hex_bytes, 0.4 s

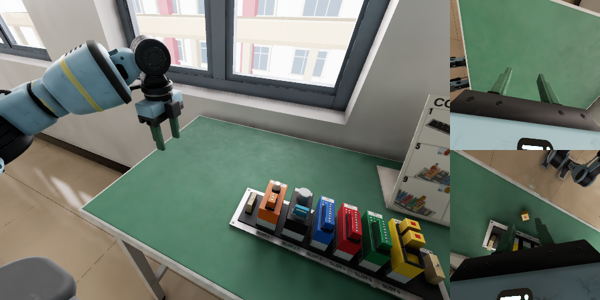R 289 333 55, -1 100 0, -97 -1 -25, 41. L -153 291 435, 0 100 1, 43 -1 90, 53. Base. Camera 438, 0 60 80, 100 0 0

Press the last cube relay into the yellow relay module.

7C87F68D57F981C7D6A0E800800800800800800850800800800
